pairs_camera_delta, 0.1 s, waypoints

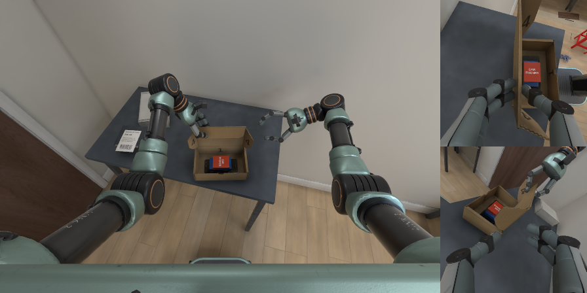R 176 -64 735, -87 28 41, -34 -94 -8, 42, tips 0 -30 145, 12 30 146, -12 29 146. L -59 -61 747, 47 51 72, 0 82 -57, 7, tips 0 20 145, 12 -4 145, -12 -4 145. Base. Head 0 55. Camera 1523, 0 -57 -82

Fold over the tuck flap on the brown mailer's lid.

R: position x=+0 y=+0 z=+1 rotation rx=+0.2 ry=+0.3 rz=+0.0 grip=-1 thumb thumb_x=+0 thumb_y=+1 thumb_z=+0 index index_x=+0 index_y=+0 index_z=+0 middle middle_x=+0 middle_y=+0 middle_z=+0 | L: position x=+1 y=+1 z=+0 rotation rx=+0.4 ry=+0.1 rz=-0.2 grip=+27 thumb thumb_x=+0 thumb_y=+14 thumb_z=+0 index index_x=+0 index_y=-21 index_z=+0 middle middle_x=+0 middle_y=-21 middle_z=+0 | base forward=+0 left=+0 turn_left=+0.0 | head pan=+0.7 tilt=+0.1
